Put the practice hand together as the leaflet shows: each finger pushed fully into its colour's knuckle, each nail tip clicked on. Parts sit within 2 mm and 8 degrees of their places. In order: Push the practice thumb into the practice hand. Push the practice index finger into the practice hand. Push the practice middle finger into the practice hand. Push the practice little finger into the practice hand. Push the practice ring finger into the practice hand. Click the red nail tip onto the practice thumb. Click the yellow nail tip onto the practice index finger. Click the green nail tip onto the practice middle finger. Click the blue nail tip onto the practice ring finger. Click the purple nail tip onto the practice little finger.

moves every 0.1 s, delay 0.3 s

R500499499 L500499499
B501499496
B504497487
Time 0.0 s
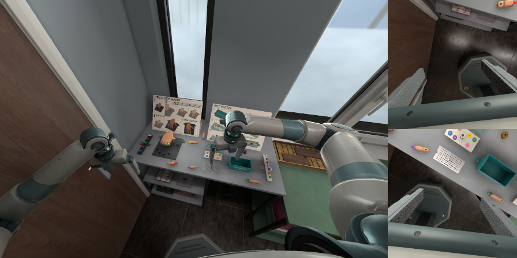C545 R541645343500600500599500515128e623582324 L414650327500600500599500515128e360607267 E491545

B509494474
B514491462
B517488450
B520486440
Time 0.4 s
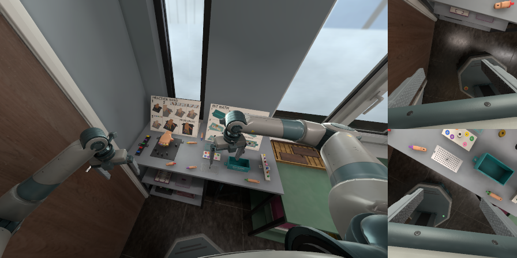C544 R541645344500600500599500515128e624582326 L414650328500600500599500515128e361607268 E491545

B523484433
B524482427
B525481424
B525481423
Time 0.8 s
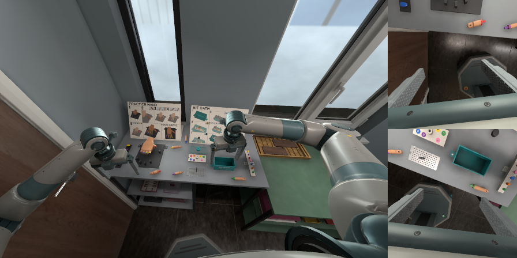C545 R541645344500600500599500515128e624582324 L414650327500600500599500515128e360607267 E491545

B525482424
B524483428
B522484435
B519486443
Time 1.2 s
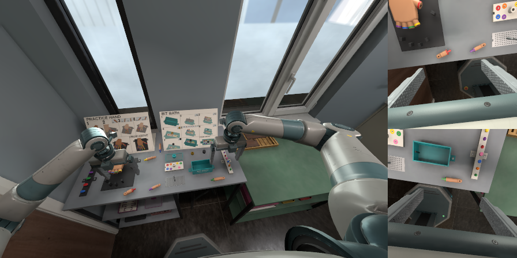C545 R541645343500600500599500515128e620582326 L414650327500600500599500515128e358607261 E491545

B515489453
B511492465
B507495478
B504498490
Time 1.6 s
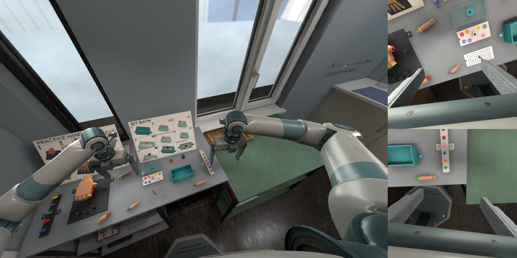C545 R541645343500600500599500515128e621582325 L414650327500600500599500515128e358607262 E491545

hold
hold
hold
hold
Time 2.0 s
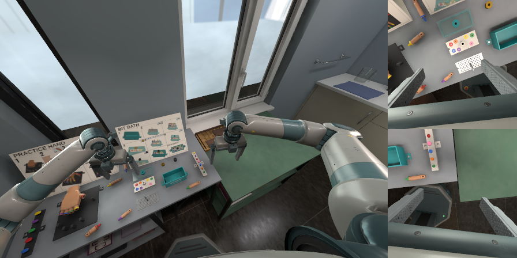C545 R540645343500600500599500515128e623582324 L414650327500600500599500515128e359607266 E491545

hold
E502500
E518503
E547508
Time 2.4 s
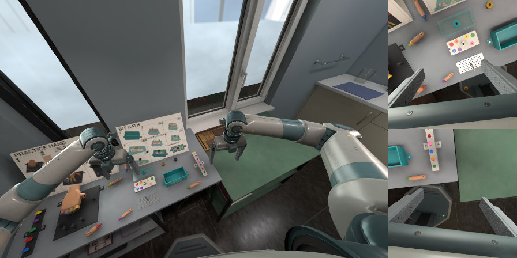C545 R541645343500600500599500515128e623582324 L414650327500600500599500515128e360607267 E491545

E581513
E609518
E623520
E619520
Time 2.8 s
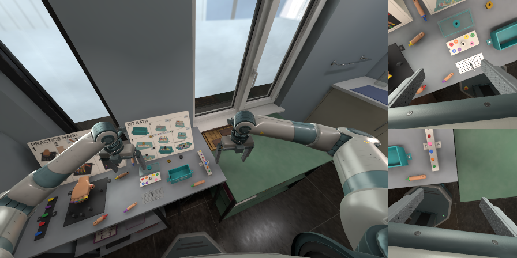C546 R552645339500600500600500504128e632581311 L425650336500600500600500505128e364607282 E497546

E599516
E565511
hold
hold
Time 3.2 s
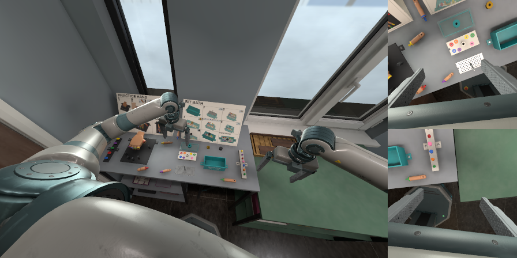C550 R597643302500600500590500456128e654580240 L483648361500600500590500456128e404606342 E526550

hold
hold
hold
hold
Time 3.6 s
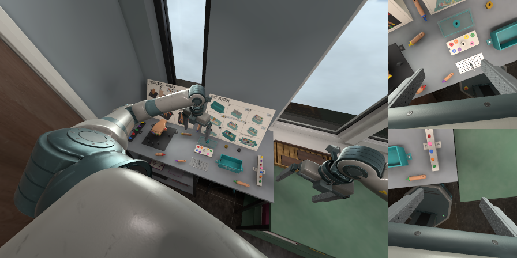C552 R607643286500600500581500442128e653580215 L505648362500600500581500442128e423605357 E535552

R505497492 L489503498500501500460e488492501
R511496484501500499500 L478508497500503500460e473481502
R519496475 L464513495500509500460e456467501
R523497469 L454517493500516500460e447465495
R527498467 L443521491500525500460
R527499468 L436525491500531500481
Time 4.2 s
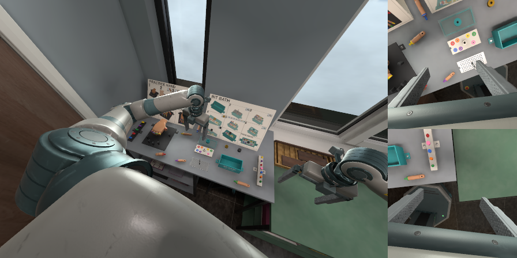C552 R608642283500600500581500442128e653578211 L502649362500600500581500441090e419602357 E535552

R523499473 L432527491500535500500
R518500478 L432527491499536500500
R510500487 L432527491500536500500
L432527491500535500500
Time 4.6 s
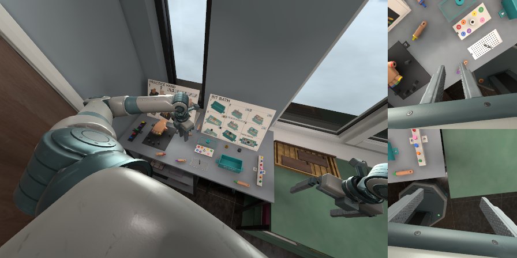C552 R619642272500600501581500442128e655573193 L480658360500600500558501418032e393586352 E535552

L433527491500529500500
L438527492500521500500
R500499499 L452530494500512500500
L468533495
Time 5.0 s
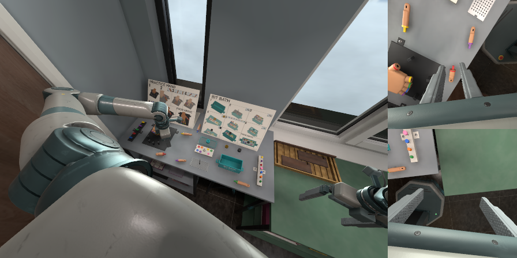C552 R622642267500600501581500442128e655572189 L456669357500600500517500401032e377569344 E535552

L484530497
L494524498
L499513500
hold
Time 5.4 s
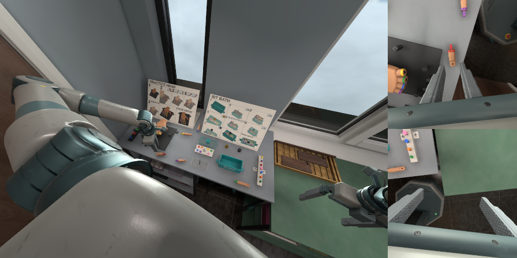C552 R623642267501600501581500442128e655572189 L440680356500600500502500400032e373564341 E535552

L500500499
hold
hold
hold
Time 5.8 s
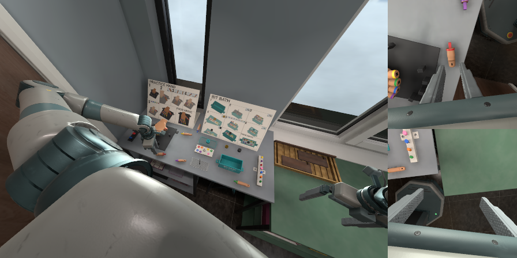C552 R622642267501600501581500442128e655572188 L440685355500600500502500400032e373566341 E535552

hold
R500499498
L500498499
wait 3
L501510500500503500500
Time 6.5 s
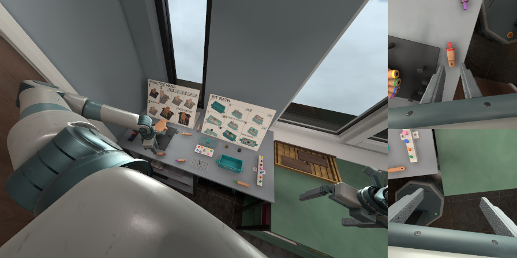C552 R623642267501600501581500442128e655571188 L440685355500600500503500400032e373566341 E535552

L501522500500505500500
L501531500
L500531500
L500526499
